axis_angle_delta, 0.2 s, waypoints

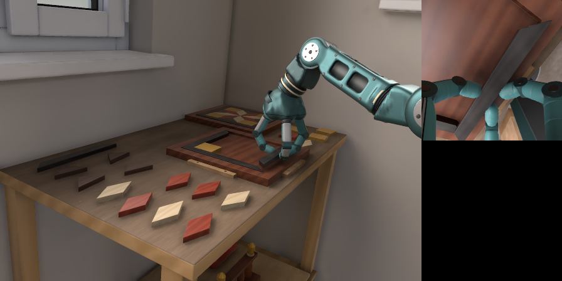R 345 48 24, -8 -5 -100, -87 -48 9, 26, tips 0 -24 136, 17 10 136, -17 10 136. Base. Camera -275 598 308, 83 -47 -30, -47 -88 8

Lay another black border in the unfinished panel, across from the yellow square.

position: 0.0 -0.1 -0.4; rotation: -0.17 -0.85 0.50 0.4; gripper: 1.1; thumb: 0.0 0.4 -0.2; index: -0.1 -0.4 -0.1; middle: 0.1 -0.4 -0.1
base: 0.0 0.0 0.0
